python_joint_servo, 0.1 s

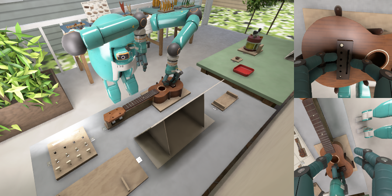R joints 119 42 -68 110 107 -94 -74, 374 6 226, 0 1 -100, -98 19 0, 48, tips 0 -33 146, 12 32 147, -12 32 147. L joints 112 68 -97 117 -86 68 -14, 440 171 65, 1 -2 -100, 9 -100 2, 24, tips 0 23 129, 12 -18 130, -12 -18 130. Torso joints 433. Base. Camera 1004 -347 646, -63 37 -68, 54 84 -3
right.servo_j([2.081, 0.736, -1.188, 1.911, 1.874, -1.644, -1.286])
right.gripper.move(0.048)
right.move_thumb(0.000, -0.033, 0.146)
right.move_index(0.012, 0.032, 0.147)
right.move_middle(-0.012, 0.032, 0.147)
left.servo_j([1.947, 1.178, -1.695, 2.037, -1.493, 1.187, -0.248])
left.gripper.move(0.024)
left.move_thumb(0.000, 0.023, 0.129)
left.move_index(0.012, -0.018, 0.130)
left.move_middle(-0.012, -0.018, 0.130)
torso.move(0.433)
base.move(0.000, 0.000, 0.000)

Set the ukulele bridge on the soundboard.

right.gripper.move(0.049)
right.move_middle(-0.012, 0.033, 0.147)
left.servo_j([1.947, 1.178, -1.695, 2.038, -1.494, 1.187, -0.247])
left.gripper.move(0.009)
left.move_thumb(0.000, 0.019, 0.127)
left.move_index(0.012, -0.015, 0.129)
left.move_middle(-0.012, -0.015, 0.129)
